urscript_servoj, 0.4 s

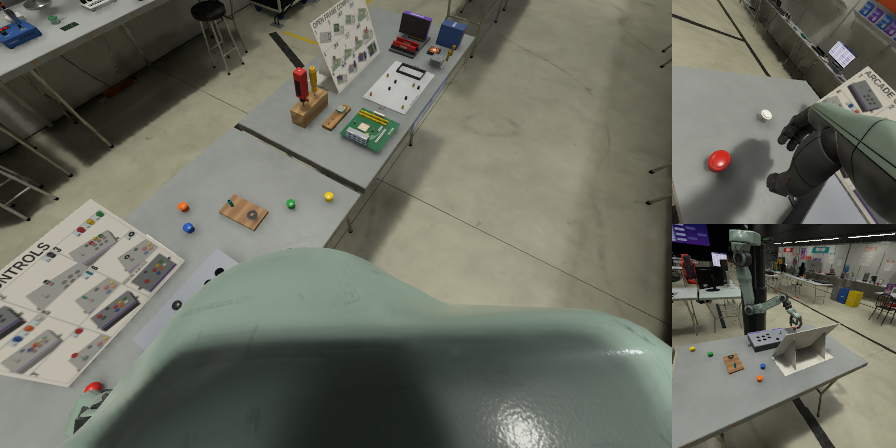R joints -87 2 120 -10 -85 13, 123 488 886, 2 2 -100, 31 95 3, 52, tips 20 20 149, 31 92 150, 8 91 150, -13 48 79. Torso joints 655. Base. Camera 91 -19 1616, 44 -14 -89, -30 -95 0
servoj([-1.5211, 0.0342, 2.0954, -0.1788, -1.4801, 0.2222])
rq_move(140)
set_thumb([0.020, 0.020, 0.149])
set_index([0.031, 0.092, 0.150])
set_middle([0.008, 0.091, 0.150])
set_ring([-0.013, 0.048, 0.079])
set_torso([0.655])
set_base([0.000, 0.000, 0.0000])

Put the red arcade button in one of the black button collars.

servoj([-1.6973, 0.0342, 2.0787, -0.2306, -1.5035, 0.3329])
rq_move(139)
set_base([0.000, 0.000, 0.0001])
